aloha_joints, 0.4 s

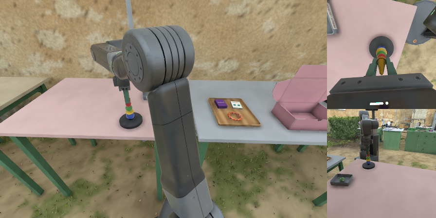R joints -60 29 63 0 88 114, 377 425 144, 0 0 -100, -81 -59 0, 25. Torso joints 273. Base. Camera -89 36 510, 74 31 -59, 39 -92 0
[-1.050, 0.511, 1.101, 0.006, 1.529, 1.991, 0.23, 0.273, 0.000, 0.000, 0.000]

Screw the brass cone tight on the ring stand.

[-1.050, 0.509, 1.107, 0.004, 1.521, 2.727, 0.13, 0.273, 0.000, 0.000, 0.000]
